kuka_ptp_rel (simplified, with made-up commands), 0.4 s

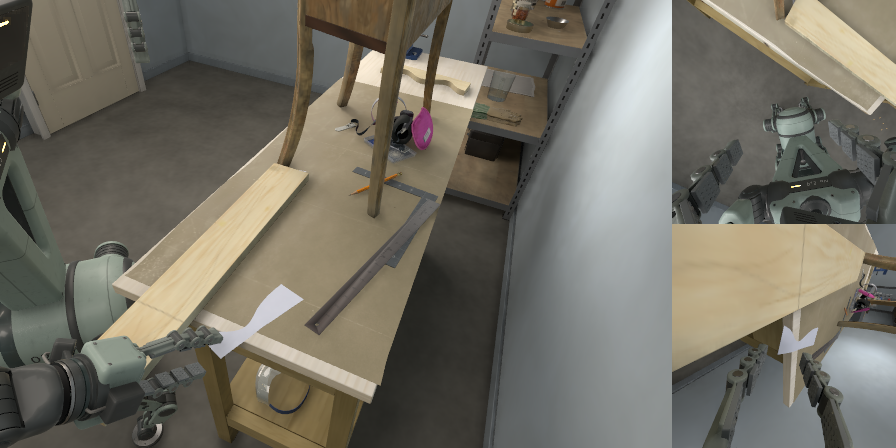R joints -15 50 68 119 -85 98 -112, 400 -483 25, 73 34 -58, 53 24 81, 50. L joints 158 15 -115 77 -27 105 -125, 407 28 275, 0 0 -100, 0 -100 0, 116. Torso joints 211. Camera 421 -824 558, 34 67 -66, 92 -39 8

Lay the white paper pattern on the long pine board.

R: PTP_REL {A1 -0.09, A2 -1.25, A3 -3.30, A4 3.05, A5 -3.67, A6 -3.90, A7 2.47}
